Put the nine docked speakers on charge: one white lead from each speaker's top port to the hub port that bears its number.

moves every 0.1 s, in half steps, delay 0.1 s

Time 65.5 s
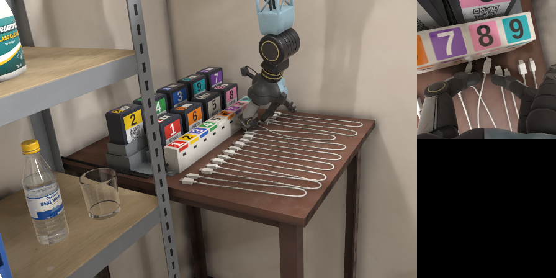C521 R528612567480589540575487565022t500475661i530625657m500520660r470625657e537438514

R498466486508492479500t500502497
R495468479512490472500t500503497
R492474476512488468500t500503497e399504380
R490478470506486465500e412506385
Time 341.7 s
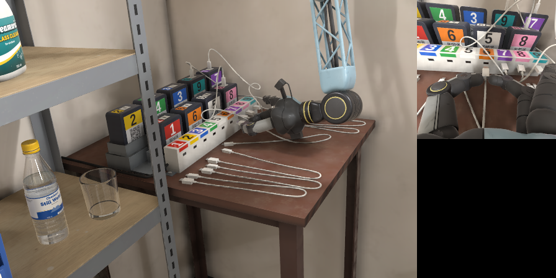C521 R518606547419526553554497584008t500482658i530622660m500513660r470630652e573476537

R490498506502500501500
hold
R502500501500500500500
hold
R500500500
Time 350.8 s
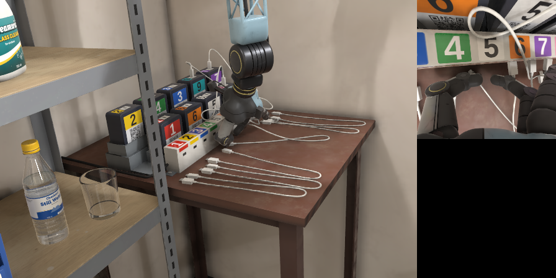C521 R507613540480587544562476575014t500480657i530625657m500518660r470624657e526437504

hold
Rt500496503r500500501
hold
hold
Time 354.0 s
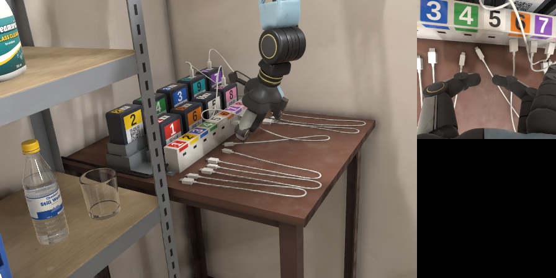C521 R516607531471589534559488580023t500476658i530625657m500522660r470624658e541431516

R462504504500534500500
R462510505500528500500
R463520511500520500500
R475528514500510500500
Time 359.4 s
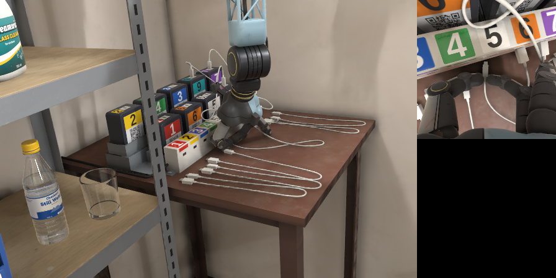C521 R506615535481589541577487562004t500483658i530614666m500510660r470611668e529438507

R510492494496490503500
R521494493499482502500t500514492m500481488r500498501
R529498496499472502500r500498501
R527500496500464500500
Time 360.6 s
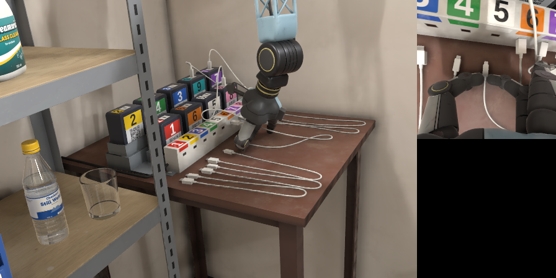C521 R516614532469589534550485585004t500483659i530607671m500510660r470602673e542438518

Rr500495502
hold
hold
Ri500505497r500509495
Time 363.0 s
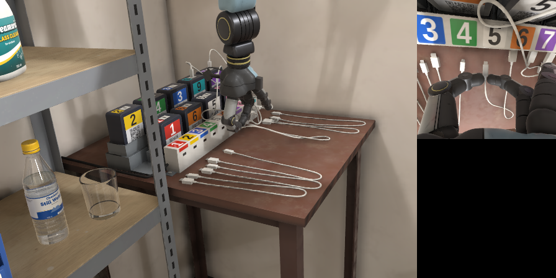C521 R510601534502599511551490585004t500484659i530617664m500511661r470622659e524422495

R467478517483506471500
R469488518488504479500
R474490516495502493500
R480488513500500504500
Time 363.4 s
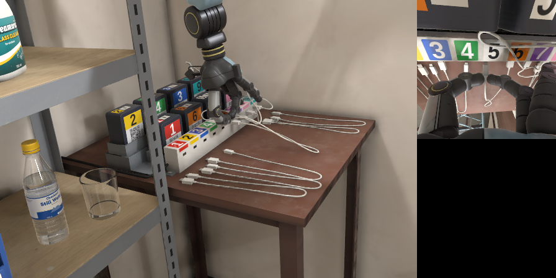C521 R504598537516599502552490585004t500484659i530617664m500511661r470622659e517428487

R488488510501498512500
R489492508503498513500
R489496508504498513500
R491498504505500512500
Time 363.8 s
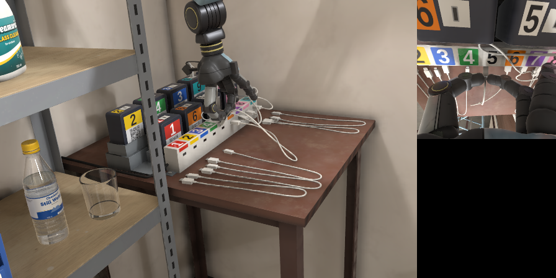C521 R502596539509600503552493585004t500484659i530617664m500511661r470622659e520425490

hold
R498498499
R504492496
R513482493
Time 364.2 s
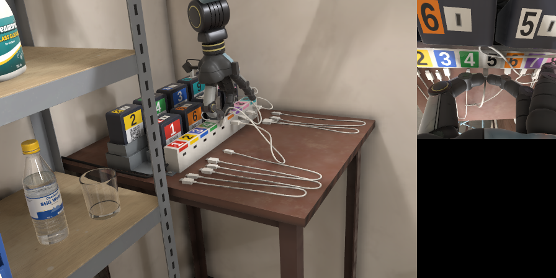C521 R501595539505600505552493585004t500484659i530617664m500511661r470622659e522422492

R515468492497508501500
R510460494496516500500
R504460496494526499500
R501464498492534498500
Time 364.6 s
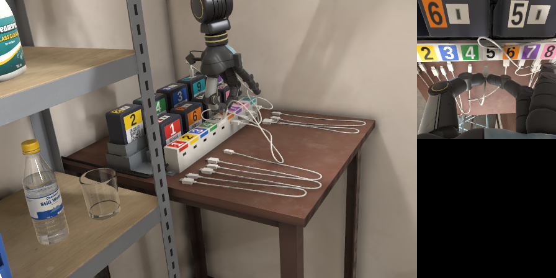C521 R504589538505600503558495581004t500484659i530617664m500511661r470622659e524417492

R500466500489538499500
R497468501489538499500
R497468501489538499500
R497468501489538499500
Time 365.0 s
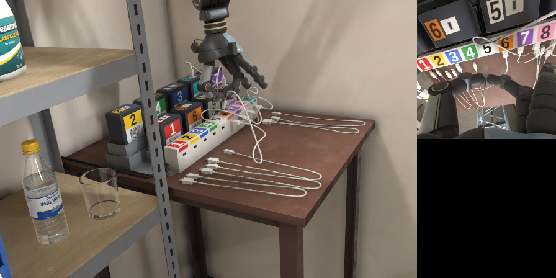C521 R503582537505600494580500561004t500484659i530617664m500511661r470622659e525412491

R497468501489538499500
R495468502489538499500
R490468502489538499500e513486506
R486470502491538500500
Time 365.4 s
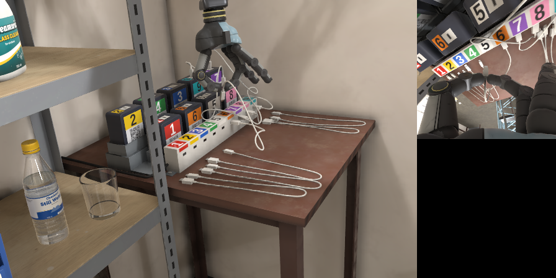C521 R502575537503599486593503537004t500484659i530617664m500511661r470622659e527409492

R483472503489538499500
R479478503489538499500
R474482503489538499500
R472486502491538500500
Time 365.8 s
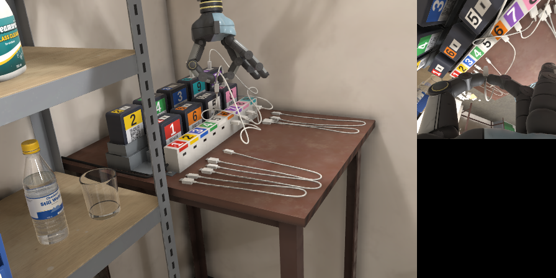C521 R498570538498598479599504510004t500484659i530617664m500511661r470622659e528409492

R471488504491538500500
R470490505490538502500
R470494507488538501500
R469498509489538499500
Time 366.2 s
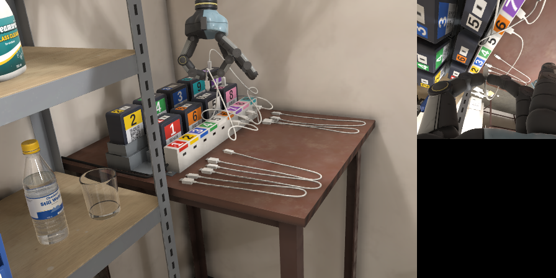C521 R492568538492596473598504483004t500484659i530617664m500511661r470622659e528410494

R470504512491538500500
R471512513491538500500
R478516513490538502500
R479520514491536500500
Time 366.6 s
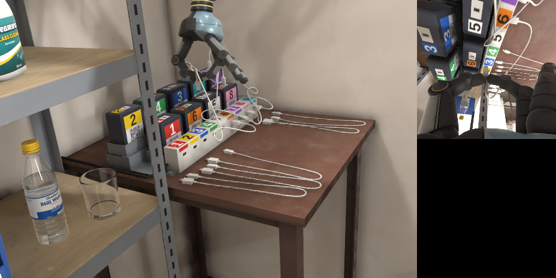C521 R486570541485594470590501457004t500484659i530617664m500511661r470622659e528415496

R482528513493524501500
R482536509497510501500
R488526505
hold
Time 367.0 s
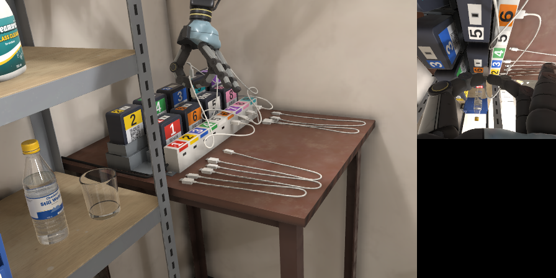C521 R483576543481593469585499447004t500484659i530617664m500511661r470622659e527421499

hold
hold
hold
hold
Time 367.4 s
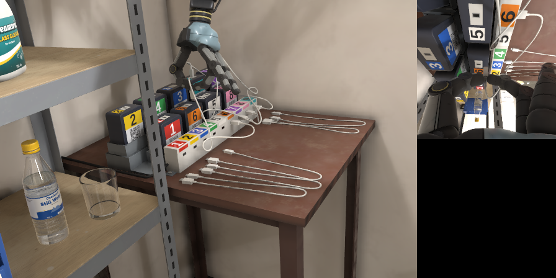C521 R482576543481593469585500448004t500484659i530617664m500511661r470622659e527422499

hold
hold
hold
hold
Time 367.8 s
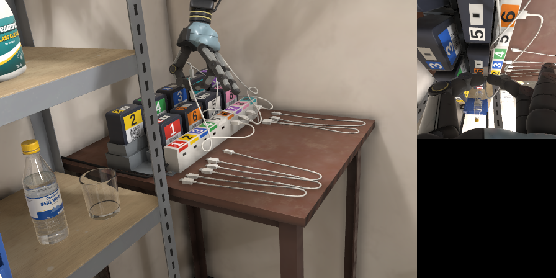C521 R482576543481593469585500448004t500484659i530617664m500511661r470622659e527422499

hold
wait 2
R492502503497500501500
R484506505494500504500
R479508507491500504500
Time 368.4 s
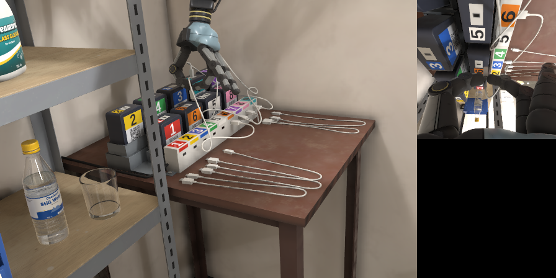C521 R481576543481593468585500448004t500484659i530617664m500511661r470622659e527424500

R480508508491500504500
R486508506
R492510503497500501500
hold
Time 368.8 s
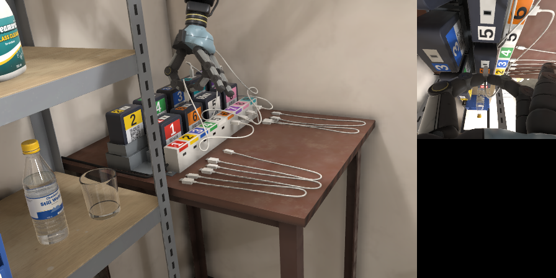C521 R478578545479591464585499448004t500484659i530617664m500511661r470622659e528428502

hold
hold
hold
hold
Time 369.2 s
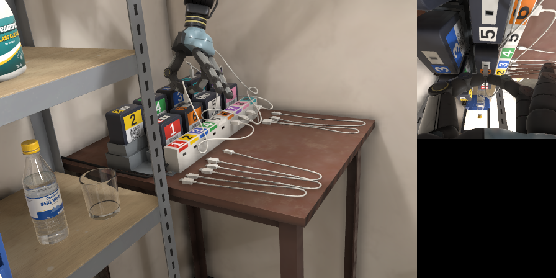C521 R478578544479591464585499448004t500484659i530617664m500511661r470622659e528429503

hold
R499502497
hold
R501504498
R500504500
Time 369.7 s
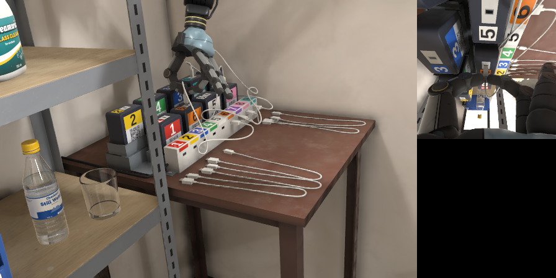C521 R478579544479591464585499448004t500484659i530617664m500511661r470622659e528429503

R500506500
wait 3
R500500500
R500498500
hold
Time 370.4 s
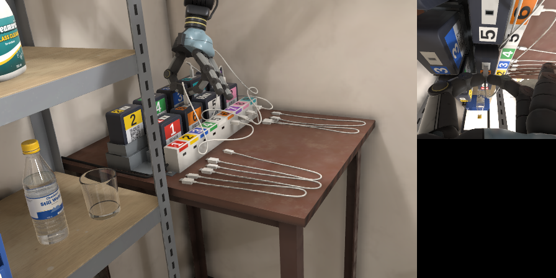C521 R478579544479591464585499448004t500484659i530617664m500511661r470622659e528429503

R502498501
R502500501
R502502501
R500504500
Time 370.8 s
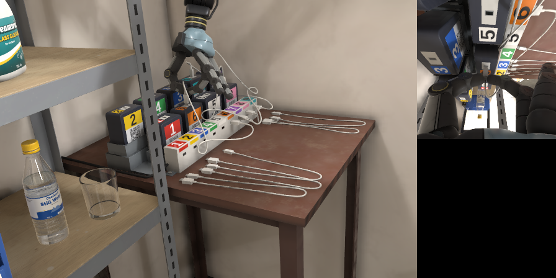C521 R478579544479591464585499448004t500484659i530617664m500511661r470622659e528429503

hold
R500504500
hold
hold
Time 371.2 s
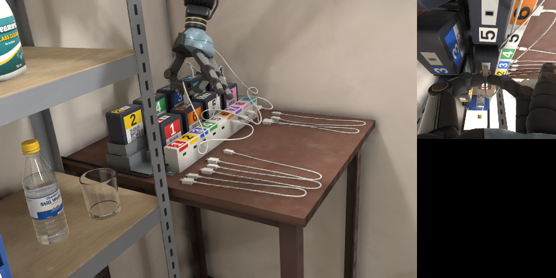C521 R478579544479591464585499448004t500484659i530617664m500511661r470622659e528430503

R500506500
R500510500
R500512500
R500512500
R501512498
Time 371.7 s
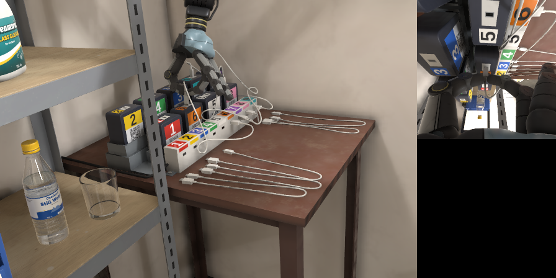C521 R478580545479591464585499448004t500484659i530617664m500511661r470622659e528430503

R501514498
R501516498
R501518498
hold
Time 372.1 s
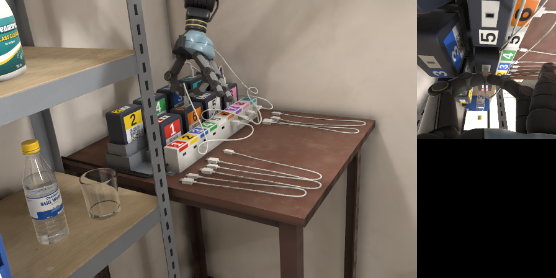C521 R478581545478591464585499448004t500484659i530617664m500511661r470622659e528431504

hold
R501510498
R501506498
R501502498
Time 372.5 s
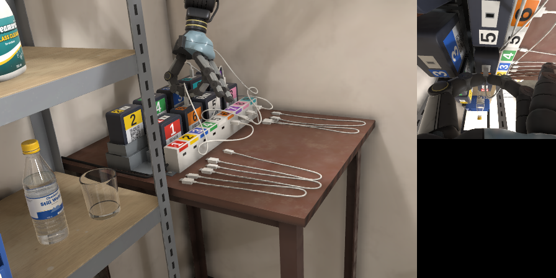C521 R478581545478591464585499448004t500484659i530617664m500511661r470622659e528431503

R500498500
hold
hold
Rt500507496i500502498m500489494r500501499
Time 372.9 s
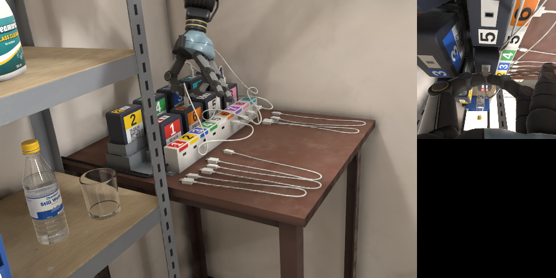C521 R478581544479591464585499448004t500484659i530617664m500511661r470622659e528431503

Rt500500499i500501500m500499500r500501500
Rt500499500m500501500r500499500
Rr500499501
Rt500498500m500502500
Rm500502500
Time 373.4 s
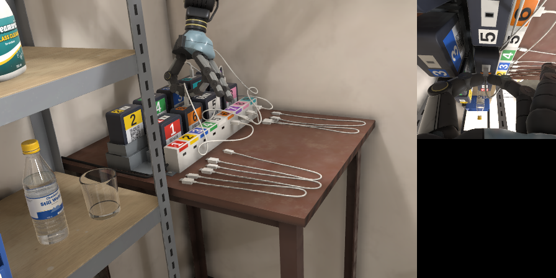C521 R478581545479591464585499448005t500483659i530617664m500512661r470622659e528431503

Rt500495500i500503498m500506500r500501499
Rt500494499i500505496m500508499r500502499
Rt500496499i500506495
hold
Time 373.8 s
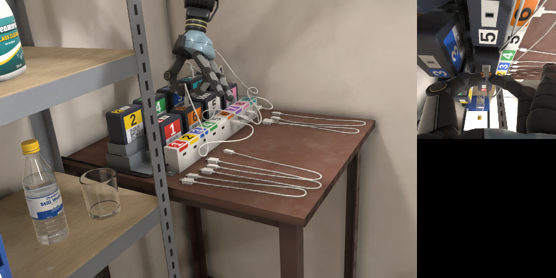C521 R478581545479591464585499448016t500479658i530621661m500518661r470624658e528431503

Ri500503497
hold
R500498500r500500499
R500494500i500503497
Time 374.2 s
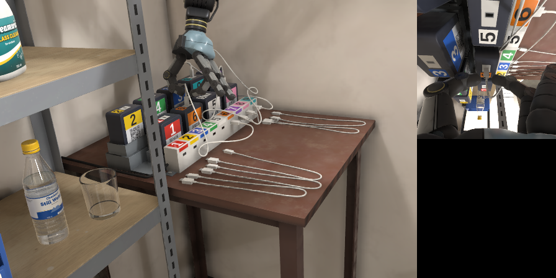C521 R478581545479591464585499448020t500477658i530622660m500520660r470624658e528431503

R502486501i500504496r500501499
R503478504
R505462507
R509444509i500505496
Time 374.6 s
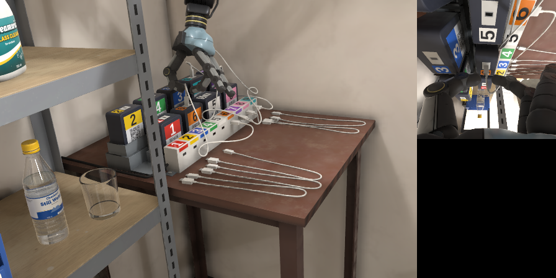C521 R478576545479591464585499448020t500477658i530622660m500520660r470625656e529427503

R513422506
R514402503i500503497
R519404494504496497500
R523426485512490495500
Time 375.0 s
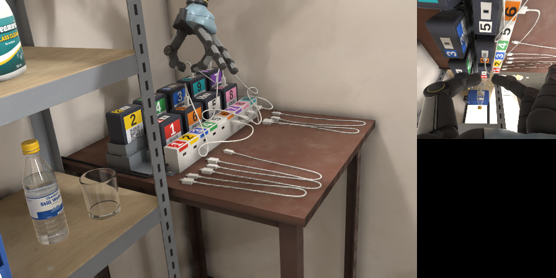C521 R481561546478591464585500448020t500477658i530625656m500520660r470625657e531417501

R524456479519482494500
R520478479525478490500
R518490482529476487500
R516496481530474488500
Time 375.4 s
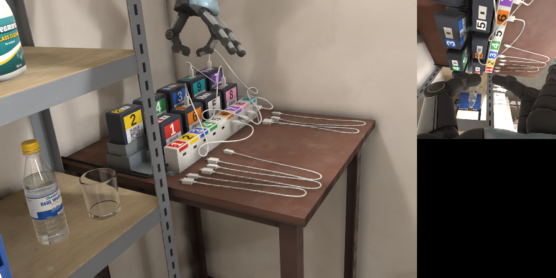C521 R485553543486596475591502458020t500477658i530625656m500520660r470625657e530403491

R516498481530474488500
R519500480530474488500
R518500482531474487500
R519502480531474487500
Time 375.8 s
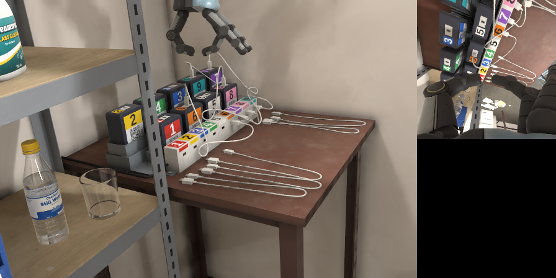C521 R489552539496600494597502476020t500477658i530625656m500520660r470625657e525397478

R519500480529472487500
R521500479526470488500
R523500480523468489500
R522502478521468488500
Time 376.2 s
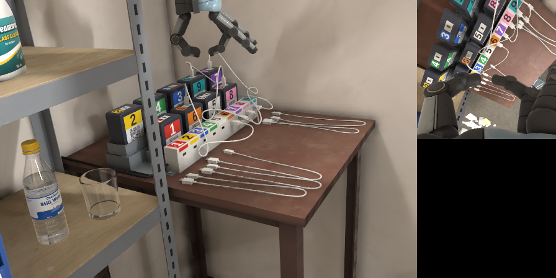C521 R494552536503599515600497499020t500477658i530625656m500520660r470625657e520393461

R524502478522468487500
R524500478522468487500
R525502477521466490500
R527502478517464493500
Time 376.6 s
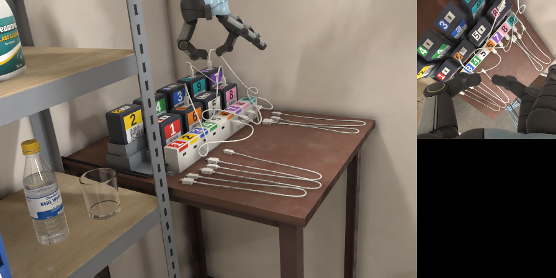C521 R499552531505595530597488521020t500477658i530625656m500520660r470625657e517392450

R529506478511464496500
R529508478508462497500
R530510479505460498500
R531512478504460500500
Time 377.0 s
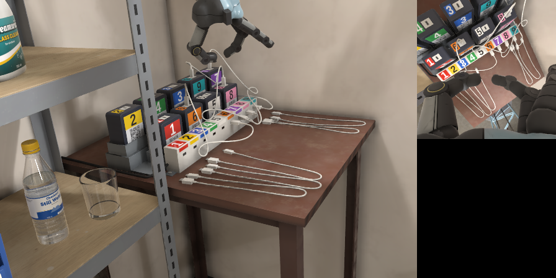C521 R504554527498593537588484545020t500477658i530625656m500520660r470625657e520387451

R532514480501462503500
R529516486499466506500e548480584
R526516488496468512500e556484595
R525518486493468514500e559490601
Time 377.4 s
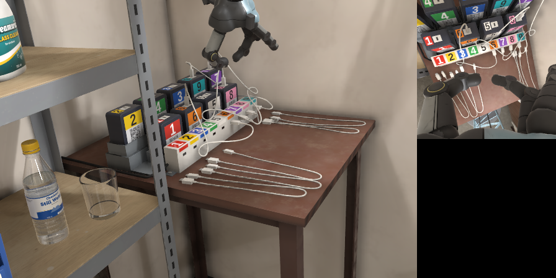C521 R509557524488592536576485563020t500477658i530625656m500520660r470625657e526384461

R525518486492466516500e561498602
R526518488491464518500e556506597
R529522486491466518500e555514592
R536528478493476514500
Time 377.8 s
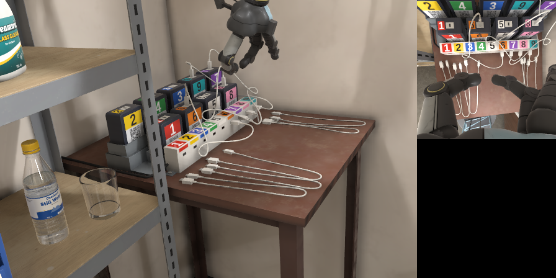C521 R514560521470592527559495580020t500477658i530625656m500520660r470625657e536383479

R541532476496488509500
R529522481496496503500
hold
hold
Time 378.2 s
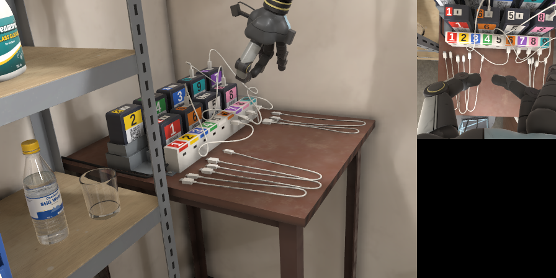C521 R520565517464591522552500585020t500477658i530625656m500520660r470625657e540388490

hold
hold
R499504502
R500516509498506499500t500496500m500504500
R499530515496514498500t500493500m500507500
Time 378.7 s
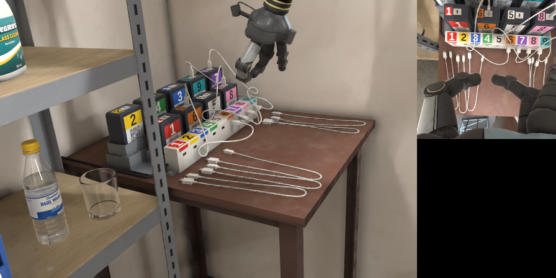C521 R520566518464591522553500585020t500477658i530625656m500520660r470625657e540389491

R499530515495526497500
R498522513494534499500
R499516506493538496500
R498516508493538496500
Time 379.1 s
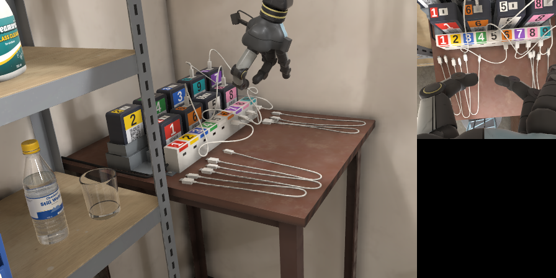C521 R520571520470592524568503573033t500471658i530625656m500527660r470625657e538393492

R496516509493538496500
R498518508493538496500
R498516508493538496500e482512491
R500516509492538498500e484512492
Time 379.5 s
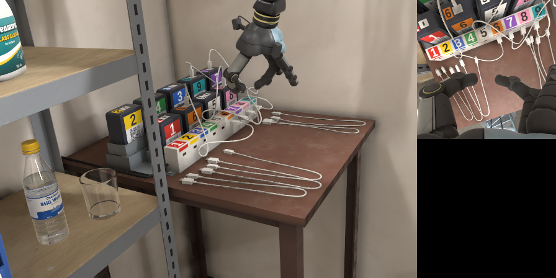C521 R519575522479594526585505552034t500470658i530625656m500527661r470625657e535395491

R499516511492536498500
R499516511491536496500
R497516510491538496500
R498516508491538496500
